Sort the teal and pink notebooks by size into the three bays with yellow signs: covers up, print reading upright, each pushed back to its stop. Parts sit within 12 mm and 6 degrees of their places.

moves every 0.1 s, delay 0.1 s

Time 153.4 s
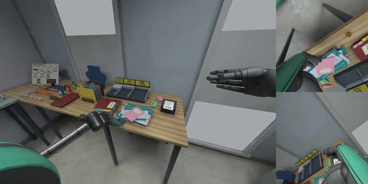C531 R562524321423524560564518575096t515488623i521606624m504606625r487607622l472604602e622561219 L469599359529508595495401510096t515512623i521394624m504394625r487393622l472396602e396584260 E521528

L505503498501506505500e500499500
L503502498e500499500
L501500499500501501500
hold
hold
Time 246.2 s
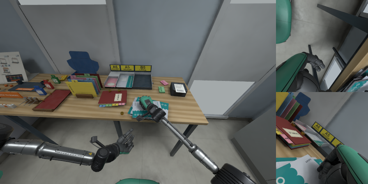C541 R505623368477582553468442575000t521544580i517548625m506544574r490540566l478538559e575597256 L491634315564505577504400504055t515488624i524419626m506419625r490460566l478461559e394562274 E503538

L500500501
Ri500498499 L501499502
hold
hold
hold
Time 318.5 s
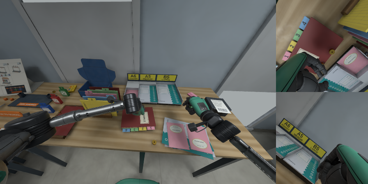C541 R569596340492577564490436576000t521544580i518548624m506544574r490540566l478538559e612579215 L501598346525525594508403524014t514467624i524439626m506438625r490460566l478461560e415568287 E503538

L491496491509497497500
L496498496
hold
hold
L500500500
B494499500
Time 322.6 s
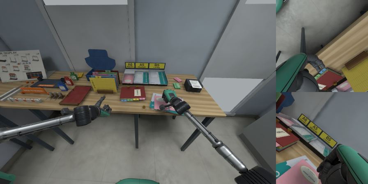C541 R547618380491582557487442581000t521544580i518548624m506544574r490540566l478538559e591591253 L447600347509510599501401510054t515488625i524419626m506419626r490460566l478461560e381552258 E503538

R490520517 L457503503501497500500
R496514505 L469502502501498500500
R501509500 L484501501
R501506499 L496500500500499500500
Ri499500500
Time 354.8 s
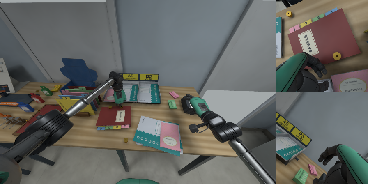C541 R569597340492577564490436576042t515519624i524575625m506575625r490540566l479540559e601589210 L462618369481577561478436573015t515468624i524438625m506438625r490460566l479461559e426571290 E503538

L474500501500520500500
L474500501500520500500
L473500502500519500500
L474500502500519500500
L475501502500518500500
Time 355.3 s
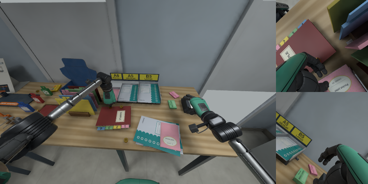C541 R569597340492577564490436576042t515519624i524575625m506575625r490540566l479540559e601589210 L448618370506576564507436576015t515468624i524438625m506438625r490460566l479461559e413569285 E503538

L480506503500511500500
L486511504500504500500
L493509507
L498503511
L501499513
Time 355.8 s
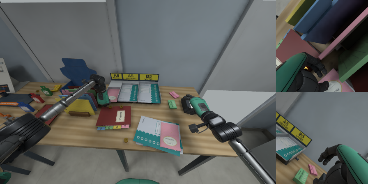C541 R569596340492577564490436576042t515519624i524575625m506575625r490540566l479540559e601589211 L442621372512576563514435575015t515468624i524438625m506438625r490460566l479461559e411569284 E503538

L501499512
L501499507
L500497501
L499483491
L499468481501500500500
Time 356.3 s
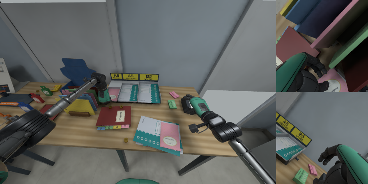C541 R569596340492577564490436576042t515519624i524575625m506575625r490540566l479540559e601589211 L443620376512576563514436575015t515468624i524438626m506438625r490460566l479461559e414567287 E503538

L499466475504498500500
L500474475508496500500
L501484477512495500500
L502489479515494499500
L503492479516493499500
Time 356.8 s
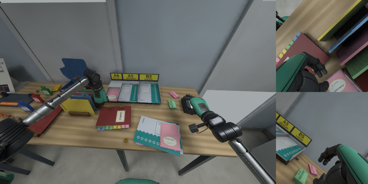C541 R569596340492577564490436576042t515519624i524575625m506575625r490540566l479540559e601589211 L442607365508567574511426566015t515468624i524438625m506438625r490460566l479461559e402567279 E503538

L503493480517493499500
L503493480517493500500
L503493480517493500500
L503493480517494499500
L503493480516494499500
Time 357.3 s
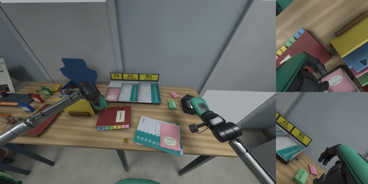C541 R569596340492577564490436576042t515519624i524575625m506575625r490540566l479540559e601589211 L444602355498542591503409542015t515468624i524438625m506438625r490460566l479461559e392568265 E503538

L503492480516493499500
L503493482516493499500
L503495485513495500500
L502496489509497500500
L501498495505498500500
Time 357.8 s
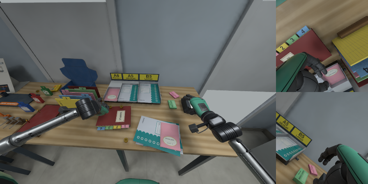C541 R569596340492577564490436576042t515519624i524575625m506575625r490540566l479540559e601589211 L445598346489517598499401517015t515468624i524438625m506438625r490460566l479461559e387567256 E503538

L500499499
L500500500
hold
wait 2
B498499500
B494495500
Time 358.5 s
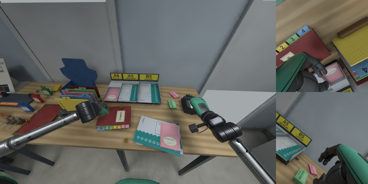C541 R569596340492577564490436576042t515519624i524575625m506575625r490540566l479540559e601589211 L445597345487514598498401514015t515468624i524438625m506438625r490460566l479461559e386567255 E503538

B488489500
B481483500
B475478499
B470473499
B466469499
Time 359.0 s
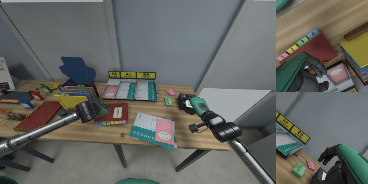C541 R569597339492577564490436576042t515519624i524575625m506575625r490540566l479540559e600589212 L445597345488514598498401514015t515468624i524438625m506438625r490460566l479461559e385567256 E503538

B464467500
B462466500
B462466500
B462466499
B464468499
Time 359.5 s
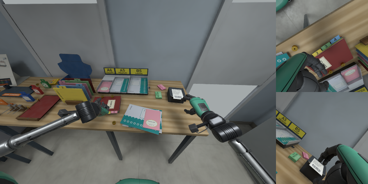C541 R569596340492577564490436576042t515519624i524575625m506575625r490540566l479540559e599589213 L445597345487514598499401514015t515468624i524438625m506438625r490460566l479461559e385567257 E503538

B467470499
B472474500
B477479500
B482484500
B488490499
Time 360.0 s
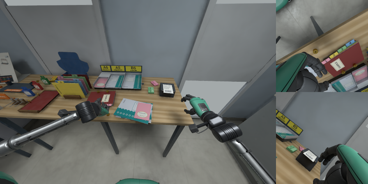C541 R569597340492576564490436576042t515519624i524575625m506575625r490540566l479540559e599589212 L445597345487514598499401514015t515468624i524438625m506438625r490460566l479461559e385567256 E503538

hold
hold
hold
hold
hold
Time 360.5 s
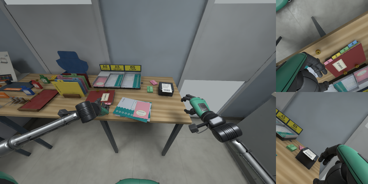C541 R569597339492577564490436576042t515519624i524575625m506575625r490540566l479540559e601589210 L445597345487514598498401514015t515468624i524438625m506438625r490460566l479461559e387567254 E503538

hold
hold
hold
hold
hold
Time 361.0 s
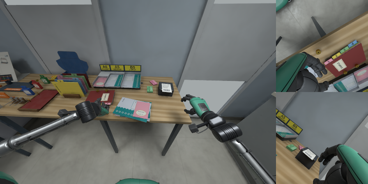C541 R569596340492577564490436576042t515519624i524575625m506575625r490540566l479540559e601589211 L445597345487514598498401514015t515468624i524438625m506438625r490460566l479461559e386567255 E503538

hold
Rt505502501i500504500
Rt528515499i501520499m500513503r500499505l500500501
Rt548536486i502542492m500539501r498509535l499500516
Rt547555469i502554479m499559489r494552553l492520540
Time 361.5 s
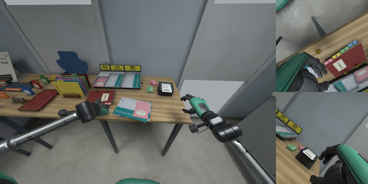C541 R569596340492577564490436576045t534527625i525589625m506584628r490539570l479539560e601589211 L445597345487514598498401514015t515468624i524438625m506438625r490460566l479461559e386567255 E503538

Rt520563457i501545474m498558476r492596529l482563536
Rt494551462i500522484m498536478r494587498l480577510
Rt483530478i500507493r499547482l488556488
Rt490510493i499497503m500503497l498518490
Rt497495505i493477518m499479515r501494504l500504497
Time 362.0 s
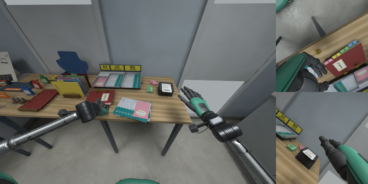C541 R569596340492577564490436576028t560602574i526640601m504651605r482638605l459616592e601589211 L445597345487514598498401514015t515468624i524438625m506438625r490460566l479461559e386567255 E503538

Rt495479513i490445527m499432519r502457516l501485509
Rt485466513i493422519m501402487r506415497l511444508
Rt472457503i498434505m502422457r507417460l517425479
Rt471462496m503465457r504452451l514445461
Rt479475493l508482465
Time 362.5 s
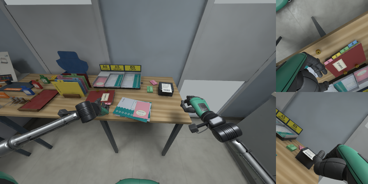C541 R569597340492577564490436576000t537562587i517556627m505546589r489544588l472545587e601589211 L445597345487514598498401514015t515468624i524438625m506438625r490460566l479461559e386567255 E503538

Rt490489495i500495499m500498493l503498484
Rt496498497i500497499m500500495r500500494l501500494
R496501502t499499498l501500497 L502501497t500505500i500495500m500495500
R490504505t499499499 L506505491500501500500t500511500i500489500m500489500
R480509510499499500500t499500499 L513510482501502500500t500516500i500484500m500485500
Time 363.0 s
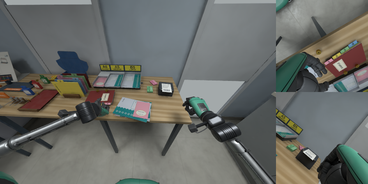C541 R567597340492577564490436576000t522544581i517547624m506544575r490540566l478539560e599590212 L446598344488514598498401514025t515473625i524433625m506433625r490460566l479461559e386568254 E503538

R468514516498499500500 L519516472502503500500t500515500i500485500m500486500
R460518520498499500500 L524520465502503500500m500491500
R456519521498499499500 L526522463502504500500
R456518521498499499500 L527521463502504500500
R456518521498499500500 L527521462501504500500
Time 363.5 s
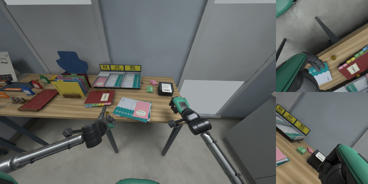C541 R550605349492579561488438578000t521544581i517547624m506544575r490540566l478539560e588599221 L457607329493511599499401511054t515487625i524419625m506419625r490460566l479461559e388573250 E503538

R456518521498499500500 L528522464501504500500
R456519521497498500500 L529523467502504500500
R457519521e478503528 L531524472502503500500
R460520520498499500500e488498530 L533525478501503499500
R465521518e492497528 L536527485501503500500
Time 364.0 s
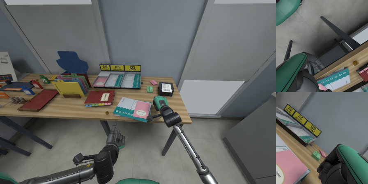C541 R525616361490582557487442580000t521544581i517547624m506544575r490540566l478539560e569604238 L474620311500508600500400508054t515488625i524418625m506419625r490460566l479461559e398586244 E503538

R470523516e491496524 L539528491501503500500
R478522511500500500500e493497517 L541529495501503500500
R489516505e498498509 L541528497501504500500
R498511501e503499503 L536526498501503500500
R502508500e505499502 L528520499501503500500
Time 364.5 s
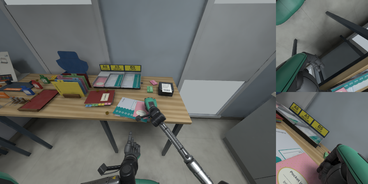C541 R515626366490582556486443581000t521544581i517547624m506544575r490540566l478539560e567602245 L493633308505506600501400506054t515488625i524418625m506419625r490460566l479461559e412596244 E503538

R501504500e504499501 L517511499
Re502500500 L507505499
hold
L500500501
hold
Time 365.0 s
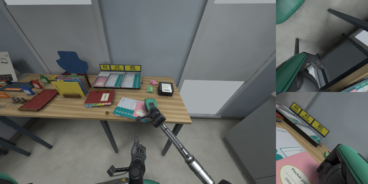C541 R515626366490582557486442581000t521544581i517548624m506544575r490540566l478539560e568602246 L500637308507505600501400505054t515488625i524418625m506419625r490460566l479461559e420599244 E503538

R502500501
R503496504
R505494511
R508495519
R511498524
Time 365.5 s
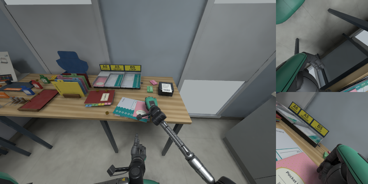C541 R517625369490582556486443581000t521544581i517547624m506544575r490540566l478539560e569601248 L500637308507505600501400505054t515488625i524418625m506419625r490460566l479461559e420599244 E503538

R512500527i500501500
R510502522
R505505511
R500506499
R498503490i500502501
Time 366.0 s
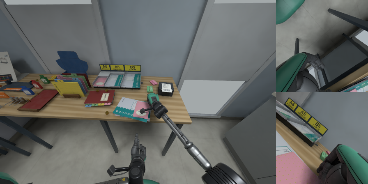C541 R521626379490582556486443581000t521544580i518546624m506544575r490540566l478539560e569598256 L500637308507505600501400505054t515488625i524418625m506419625r490460566l479461559e419599244 E503538

R498500483
R500500477
R501500475e509505479
R502500474e510504478
R500500474e508504478
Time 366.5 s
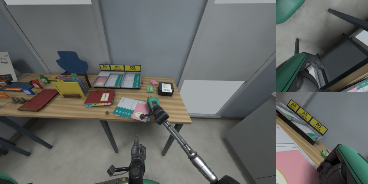C541 R521627369490582557486443581000t521544581i518548625m506544575r490540566l478539560e571601249 L500637308507505600501400505054t515488625i524418625m506419625r490460566l479461559e419599244 E503538

R499500474
R497500474
R497500474
R497496478
R498489486
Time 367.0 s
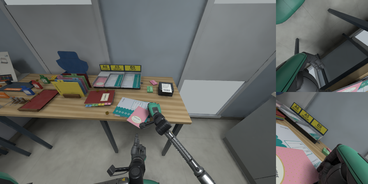C541 R520627355490582557486443581000t521544580i518548625m506544575r490540566l478539560e573603237 L500637308507505600501400505054t515488625i524418625m506419625r490460566l479461559e419599244 E503538

R498488493
R499493498
hold
hold
hold
R501493500 L500494501t500494500i500505500m500505500
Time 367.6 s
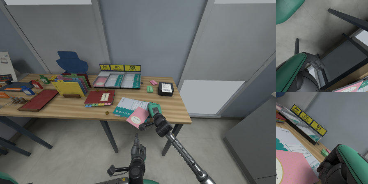C541 R520623352490582557486443581000t521544580i518548625m506544575r490540566l478539560e575603234 L500637308507505600501400505054t515488625i524418625m506419625r490460566l479461559e420599244 E503538

R504485500 L501488504
R515475499 L502483509t500494500i500505500m500505500
R528470498 L503483513t500495500i500505500m500505500
R537471495501501500500e537487496 L503488518t500496500i500505500m500505500
R541476491502501500500 L502496523t500496500i500505500m500505500
